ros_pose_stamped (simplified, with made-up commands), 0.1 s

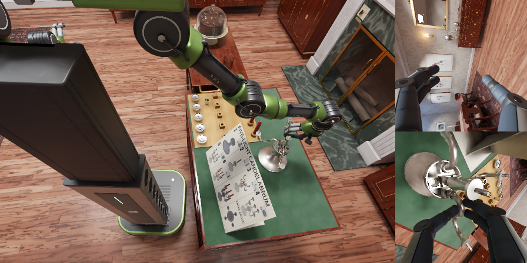R 156 -757 984, 24 51 -83, 23 80 56, 5, tips 0 -11 144, 12 10 146, -12 11 146. L 501 325 1233, 95 24 -18, -17 -4 -98, 80, tips 0 49 146, 12 -48 147, -12 -48 147. Base. Camera -368 -304 1817, 53 -1 -85, 2 -100 2
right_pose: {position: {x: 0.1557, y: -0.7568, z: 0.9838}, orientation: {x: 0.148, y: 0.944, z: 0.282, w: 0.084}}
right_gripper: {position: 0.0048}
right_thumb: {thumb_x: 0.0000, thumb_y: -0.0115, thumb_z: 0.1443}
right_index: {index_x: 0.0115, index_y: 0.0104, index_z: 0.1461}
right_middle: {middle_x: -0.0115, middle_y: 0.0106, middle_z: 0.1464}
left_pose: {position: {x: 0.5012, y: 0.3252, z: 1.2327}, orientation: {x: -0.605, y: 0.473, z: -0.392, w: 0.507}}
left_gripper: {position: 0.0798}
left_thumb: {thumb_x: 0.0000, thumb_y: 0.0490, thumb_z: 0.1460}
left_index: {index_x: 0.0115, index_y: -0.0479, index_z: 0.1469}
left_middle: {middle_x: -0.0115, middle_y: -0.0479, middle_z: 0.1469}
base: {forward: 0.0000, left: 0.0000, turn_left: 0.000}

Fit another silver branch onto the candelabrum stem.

right_pose: {position: {x: 0.1551, y: -0.7566, z: 0.9748}, orientation: {x: 0.148, y: 0.944, z: 0.282, w: 0.084}}
right_gripper: {position: 0.0000}
right_thumb: {thumb_x: 0.0000, thumb_y: 0.0064, thumb_z: 0.1352}
right_index: {index_x: 0.0115, index_y: -0.0063, index_z: 0.1383}
right_middle: {middle_x: -0.0115, middle_y: -0.0061, middle_z: 0.1387}
left_pose: {position: {x: 0.5011, y: 0.3251, z: 1.2328}, orientation: {x: -0.605, y: 0.473, z: -0.393, w: 0.506}}
left_gripper: {position: 0.0799}
left_thumb: {thumb_x: 0.0000, thumb_y: 0.0492, thumb_z: 0.1460}
left_index: {index_x: 0.0115, index_y: -0.0479, index_z: 0.1465}
left_middle: {middle_x: -0.0115, middle_y: -0.0479, middle_z: 0.1465}
